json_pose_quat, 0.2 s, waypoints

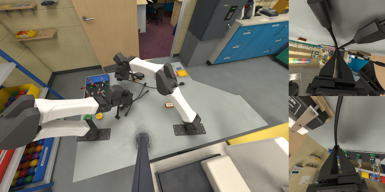R 471 125 57, 32 47 -82, -94 3 -34, 7. L 261 65 43, 54 -61 -58, 73 68 -4, 4. Camera -89 -4 633, 56 -3 -83, -6 -100 0
{"right": {"position": [0.471, 0.125, 0.057], "rotation": [0.292, -0.694, 0.656, 0.048], "gripper": 0.007}, "left": {"position": [0.261, 0.065, 0.043], "rotation": [0.414, 0.344, 0.819, -0.198], "gripper": 0.004}}

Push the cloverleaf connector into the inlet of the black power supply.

{"right": {"position": [0.490, 0.120, 0.059], "rotation": [0.311, -0.728, 0.608, 0.053], "gripper": 0.000}, "left": {"gripper": 0.000}}
